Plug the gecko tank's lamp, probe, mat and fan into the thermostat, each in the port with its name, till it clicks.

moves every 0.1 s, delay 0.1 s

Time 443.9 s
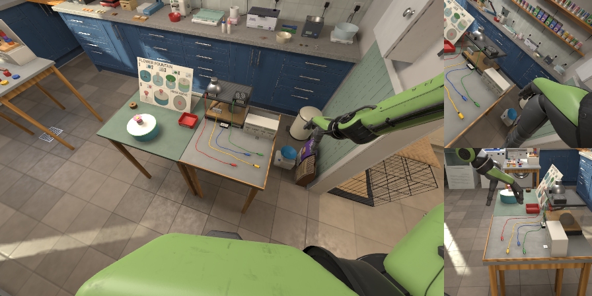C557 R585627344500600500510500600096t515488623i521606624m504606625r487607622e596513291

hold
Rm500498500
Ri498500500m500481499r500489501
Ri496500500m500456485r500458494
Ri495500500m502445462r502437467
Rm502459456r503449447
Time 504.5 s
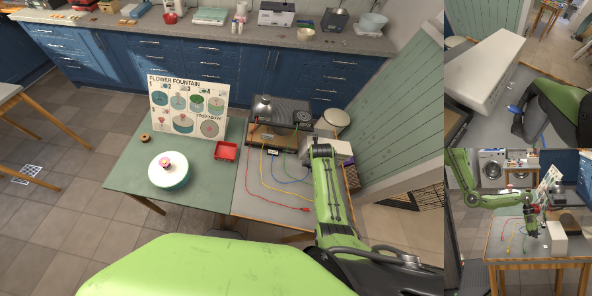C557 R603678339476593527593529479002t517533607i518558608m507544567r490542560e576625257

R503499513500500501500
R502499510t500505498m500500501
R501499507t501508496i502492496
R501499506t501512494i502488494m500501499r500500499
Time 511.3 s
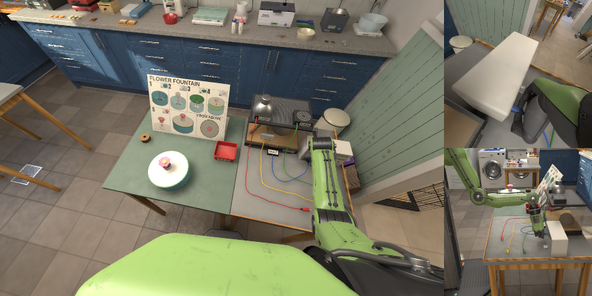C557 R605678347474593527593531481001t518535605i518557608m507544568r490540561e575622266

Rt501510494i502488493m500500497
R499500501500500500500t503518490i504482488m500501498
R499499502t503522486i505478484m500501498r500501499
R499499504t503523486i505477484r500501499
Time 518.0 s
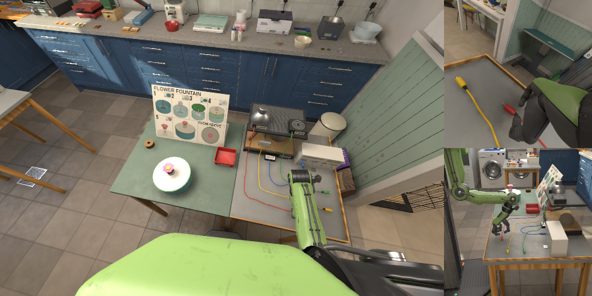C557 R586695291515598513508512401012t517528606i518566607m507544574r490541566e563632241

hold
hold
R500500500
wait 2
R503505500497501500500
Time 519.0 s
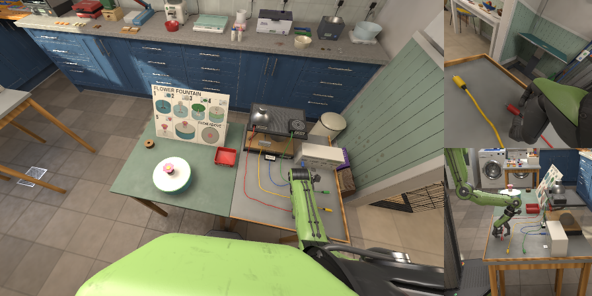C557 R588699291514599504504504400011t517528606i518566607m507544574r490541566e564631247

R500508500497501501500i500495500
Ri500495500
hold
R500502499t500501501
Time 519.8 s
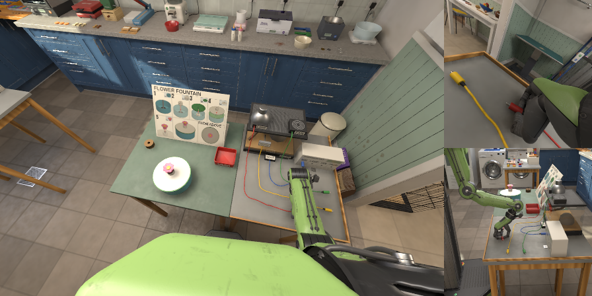C557 R588702291513599501502500400001t518535605i519558607m506544572r490541564e564630251

R503483502508493499500t502518490i503482489m500500497r500500497
R505479506509489500500t502515492i503484491m500500497
R511478513508482502500t501511495i502488494m500500497r500500497
R516481520507476504500t501506497i501491496m500500497
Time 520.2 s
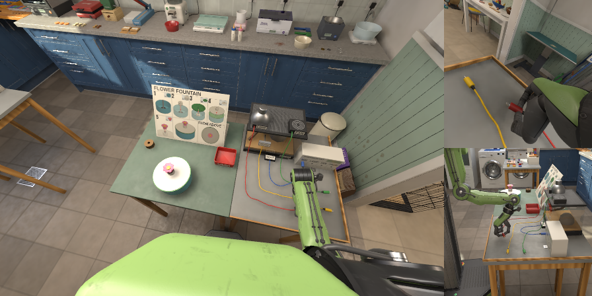C557 R590694294512598514515513402000t518536605i519558607m507544568r490541561e565631243

R520483526506471505500t501504499i501494498m500500497r500501497
R522484529504469504500t501503499i501495498m500500497r500501497
R522483530503468503500m500500497
R521484530502467502500i501495497m500501498r500501498
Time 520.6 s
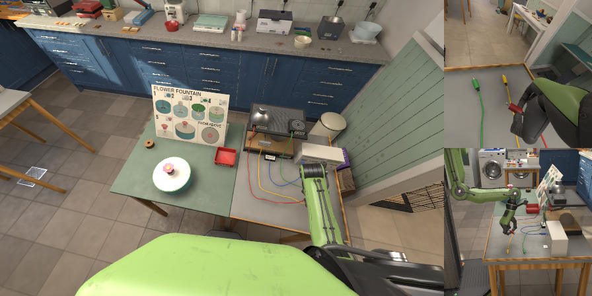C557 R598687305497597524554522419002t518534606i518558608m507544564r490542557e572629242

R522484530501467500500t500503499i501496498
R522484531501468499500r500501500
R521484530500468498500
R519485528499470497500t500504498m500500501
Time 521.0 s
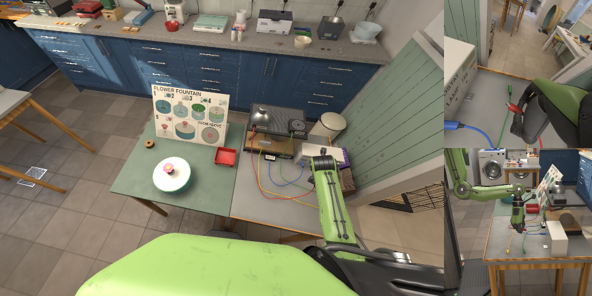C557 R607680318486597521586523454003t518534606i519558608m507545563r490543556e578626246

R515487522499476497500
R511490516500483497500
R506495508500491498500
R502498502
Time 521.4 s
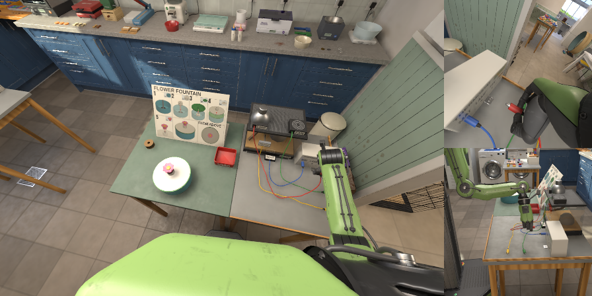C557 R613675327484598515597518483003t518534606i519558608m507545564r490543556e582623250

hold
hold
hold
hold
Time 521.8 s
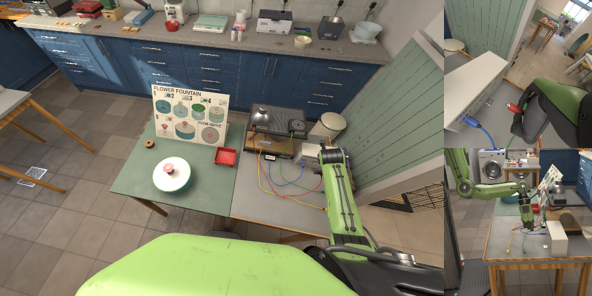C557 R613675327484598515597518484003t518534606i519558608m507545564r490543556e583623250

R500502500
R500508500e500508500
R499516500e500517500
R499523500e500522500
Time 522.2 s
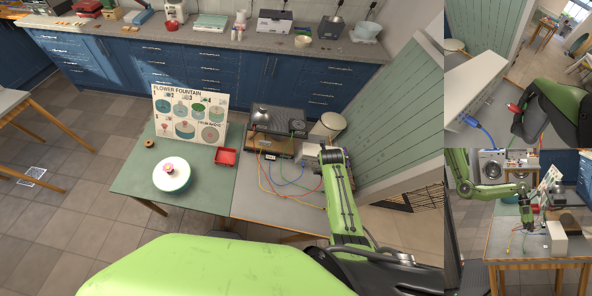C557 R613675327484598515597518484003t518534606i519558608m507545564r490543556e583622250

R500525501e499522500
R500524501e499522500
R499519500e500522500
R499512500e501517499
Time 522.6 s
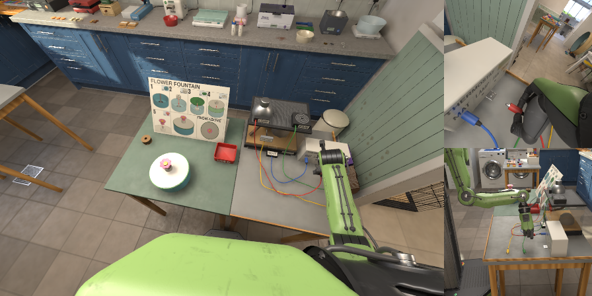C557 R613676327484598515597518484003t518534606i519558608m507545564r490543556e582622250

hold
hold
R500499500
hold
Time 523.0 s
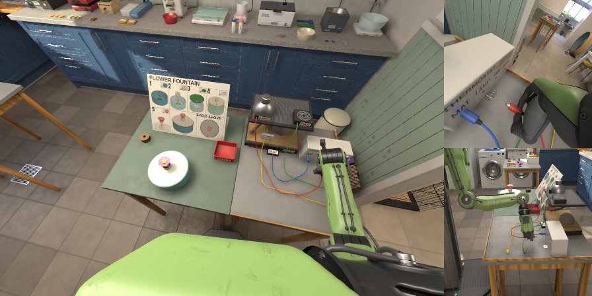C557 R613675327484598515597518484003t518534606i519558608m507545564r490543556e583623250

hold
hold
Rt501504499
hold
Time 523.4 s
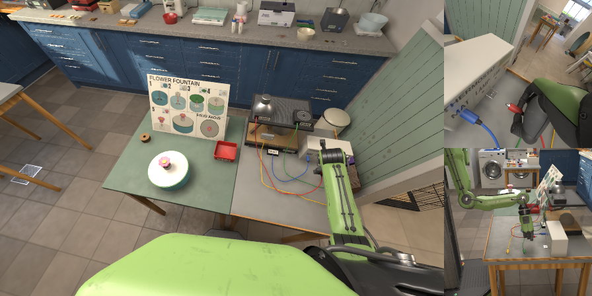C557 R613675327484598515597518484003t518534606i519558608m507545564r490543556e583623250

hold
R502503507500500501500
R504506515500501502500
R505507520500502503500
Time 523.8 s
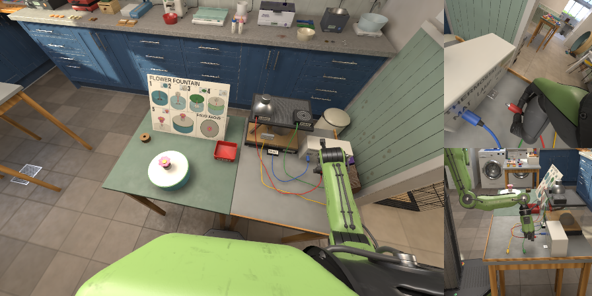C557 R614676329483597515597519484003t518534606i519558608m507545564r490543556e582623252

R505505522501502503500
R505503521501501502500
R504501518501500502500
R502499513
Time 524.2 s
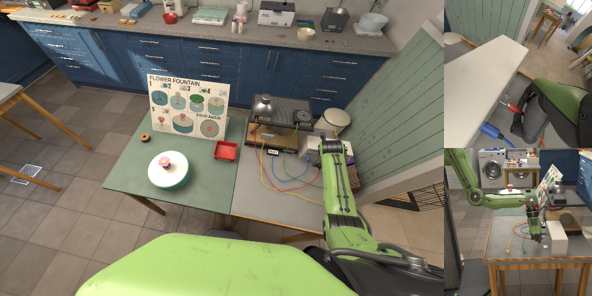C557 R616678338480597516596523482003t518534606i519558608m507545564r490543556e581621262

R501499509500500501500t501505497i500495497r500500501
R501499507t502509496i501492496m500500501
R501499506t502511494i502490494m499500500
R500498507501500501500t503513493i503488492m500500499
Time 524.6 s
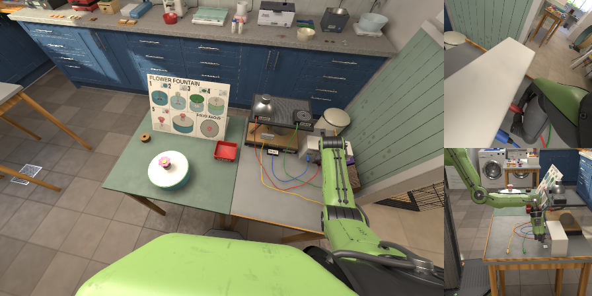C557 R616678342478596516595525482002t518534606i518558608m507545564r490543557e580619267

R500498509t503515492i503485491r500500499
R500498510t503517491i502483489
R500497512501500501500t504519489i502481487
R500496512t505520488i504479486
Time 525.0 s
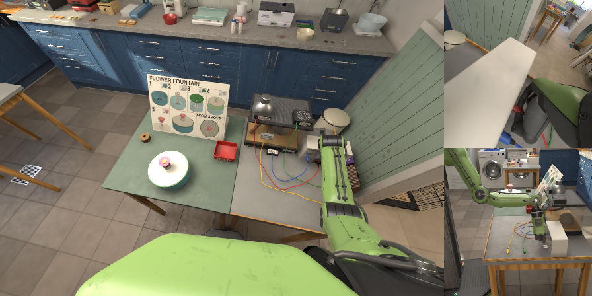C557 R616678344477596516595526481000t517536605i519558607m506545563r490543556e580618270

R500496512t504521487i504478485
R500496512
hold
hold
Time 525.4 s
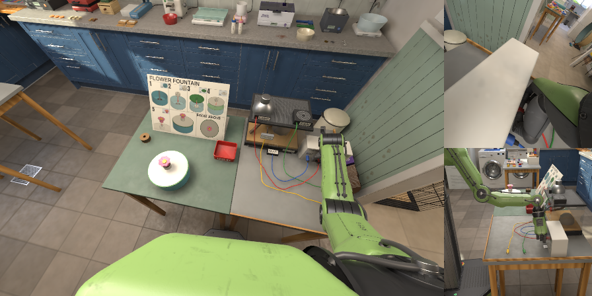C557 R616678345476596516594527480000t516537604i518558608m507545563r490543556e580617272

hold
R500496508
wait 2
R500498503t503511494i503487493
R500499499500499499500t499500500i500499500
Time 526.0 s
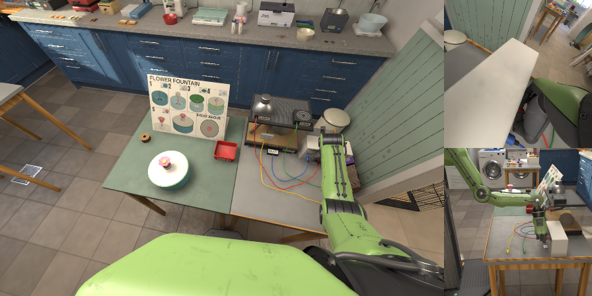C557 R616678345476596516594527480000t516537604i518559608m507545563r490543556e580617272

R500500499t499499500i499501500
R499500500499499500500t499497500i498502500
R499499499t500496501i499502499
R500498498t501494502i499504499m500499503r500499502
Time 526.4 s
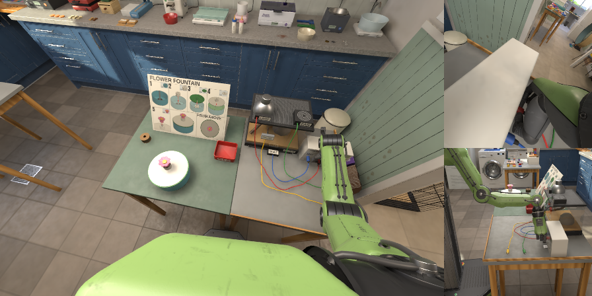C557 R616678344477596516595526481003t515535605i519561609m507545563r490543556e580618270

R500496497t501496501i498504499m500500506r500499505
R500492495499500499500m500500506r500497506
R499488490500499498500t501499500i500501500m500500506r500498506
R497487483500497496500m500499505r500499505
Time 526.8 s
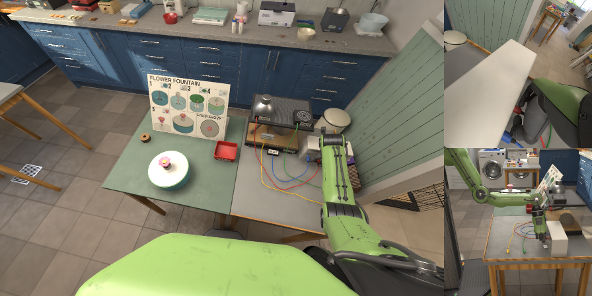C557 R616676343478596515595525481010t516530606i517566608m507544568r490541561e581618269

R494489474501495495500i500499500m500499504
R492490469502494494500
R492493471501495495500r500500501
R493496478501496497500
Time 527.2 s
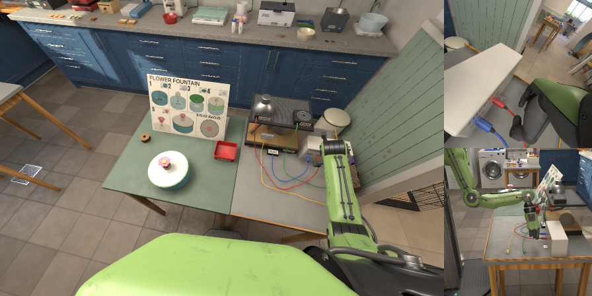C557 R614671333484597515598518487010t517529606i517565608m507543573r490540565e583622255

R496498489
R498500497
R499501500
hold
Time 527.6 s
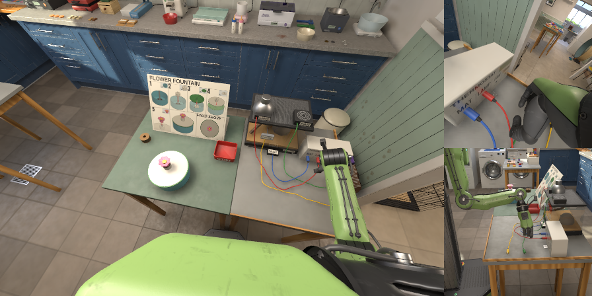C557 R612670327487598516598515491010t517529606i517565608m507543574r490540566e584623247

R500500499500500500500
hold
hold
hold
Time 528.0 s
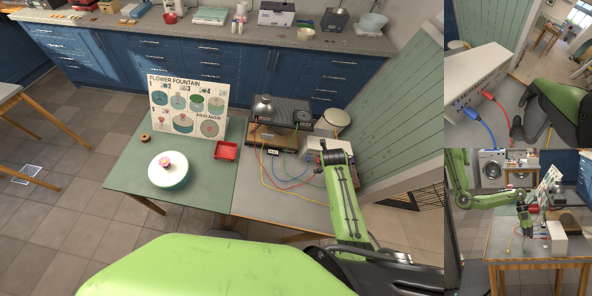C557 R612670326487598516598515491010t517529606i517565608m507543574r490540566e584623247

R502500499500506501500t501499500i500501500
R504501496499514502500
R506502494498521503500t500499500
R508502494498527503500
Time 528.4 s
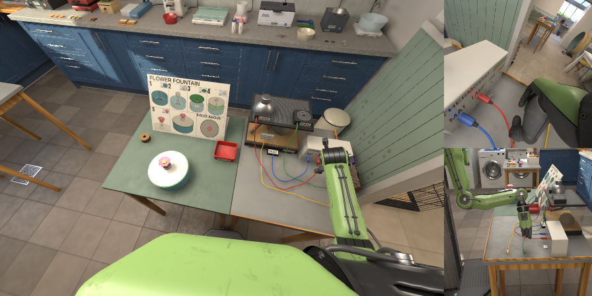C557 R614670325487598517596517477011t518528606i517566608m507543574r490540566e584623248

R510503493496531502500
R510504492493533502500
R510504493492533502500
R509504494491532502500
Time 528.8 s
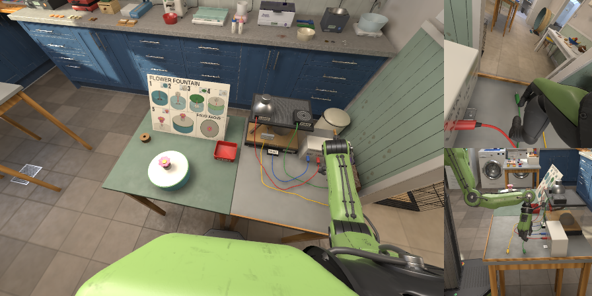C557 R618672322491599515574516435012t517528606i517566608m507543574r490540566e584621258

R507504494490531501500
R507505494490530500500
R507506493491529498500
R506507492493528496500
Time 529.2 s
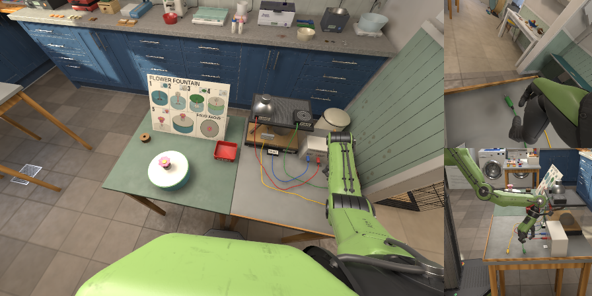C557 R621674320495600504537506407012t517528606i517566608m507543574r490540566e583614274

R504508491494527494500
R503509490496525492500
R503509491498520491500
R502507492499514492500
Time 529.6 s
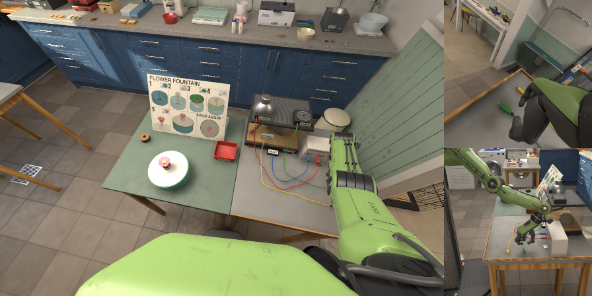C557 R623678316505600497499497400012t517528606i517566608m507543574r490540566e584604286

R501504495500508495500
hold
hold
R500500500500500500500
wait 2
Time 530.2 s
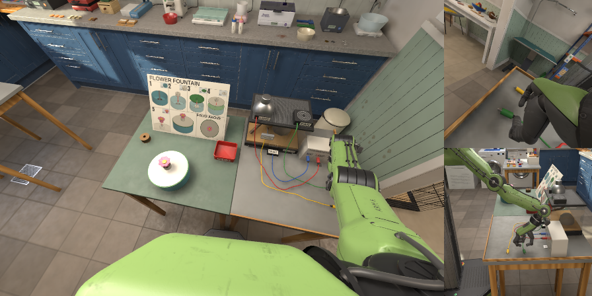C557 R624679314510599495489497401012t517528606i517566608m507543574r490540566e584602288

hold
R502505499501499500500
R505510499503497499500
R506513499504496498500
R505514499504496498500t500504500i500496500
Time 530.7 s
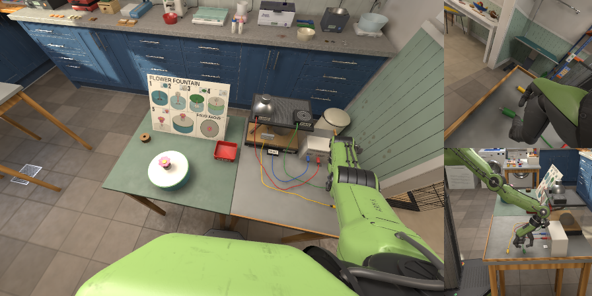C557 R625682314511599498490499400012t517528606i517566608m507543574r490540566e584602288

R502512500504498498500t500505500i500495500
R500509500i500495500
Ri501495500
R500501501501499500500
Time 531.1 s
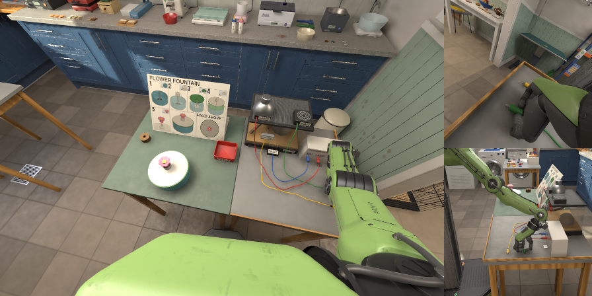C557 R627687314514599503494504400006t517532606i518562607m507543574r490540566e584604286

Rt500502500i500497500
Rt501502498i501497498
R500500501t502511494i502489494m500500498r500501498
R500496501499501501500t503519488i504482488m500500497r500500497
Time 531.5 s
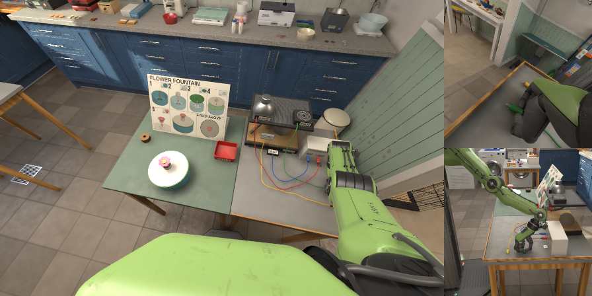C557 R627687314514599503494504400003t517533606i518559607m507543574r490540566e584604286

R500489501498501502500t503519489i504482488m500500497r500500497
R500483502497498503500t502519490i504482490m500500497r500500497
R501480503497494505500t502516492i504484491m500500497r500500497
R502482505499488507500t501515493i503485492m500500497r500500497
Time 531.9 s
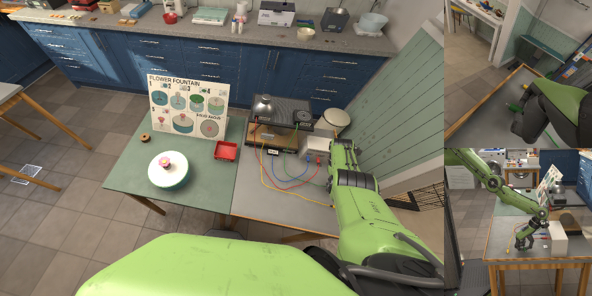C557 R627683315511599501495501400000t518535605i519557606m507543570r490540562e584603286

R502485507501481507500t502513493i503487492m500500497r500500497
R501489507503476507500t501510495i502489494m500500497r500501497
R501492506504472506500t501508496i502491495m500500497r500501497
R500495506506471503500t501507497i502492496
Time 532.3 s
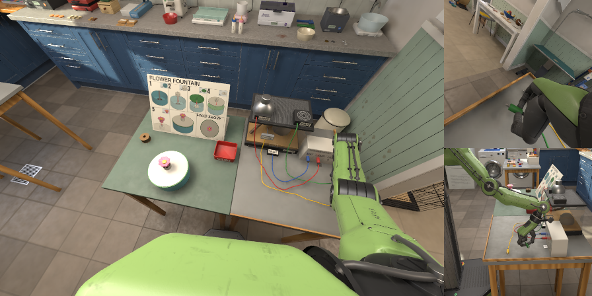C557 R627676317501600502521502402000t518535606i518557607m507543566r490541559e585608280

R500497505507470501500t501506497i502493496m500501498r500501499
R499498505507470499500i501494497r500501499
R499498506507470498500t500505497m500501499r500501499
R498499507507470498500m500501499r500501499
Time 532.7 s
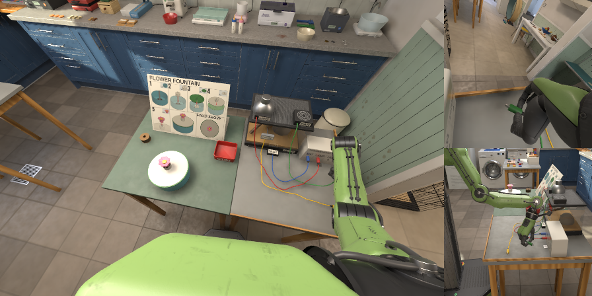C557 R627674320495599511561511421002t518534606i520557608m507544564r490542556e586616266

R497500507506470498500
R496501507504471498500
R497501507502473498500
R498501506501479498500
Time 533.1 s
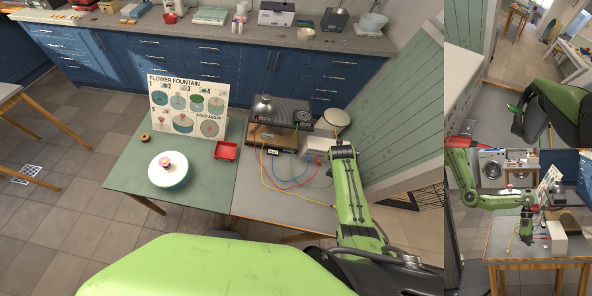C557 R626674323492598516589514457002t517534606i519557608m507545563r490543555e587619254

R498501504501485498500
R498501503501492499500
hold
hold
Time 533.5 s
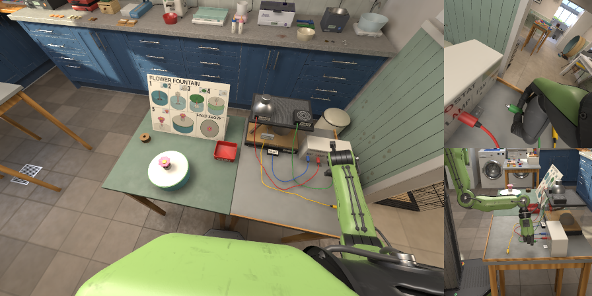C557 R625675325491599515597512480002t517534606i519557608m507545563r490543555e588620250

R500500500500500500500
hold
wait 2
R502503507500501501500
R504506515500503503500
